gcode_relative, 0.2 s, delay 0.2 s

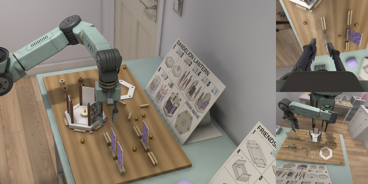R 475 -409 186, 0 1 -100, 88 -48 -1, 36. Base. Camera -122 -1272 1054, 53 62 -58, 78 -62 5

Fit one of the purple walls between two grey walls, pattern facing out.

G91 G1 X-1.0 Y-2.4 Z-1.8 A0.3 B-0.3 C1.5 S36.0
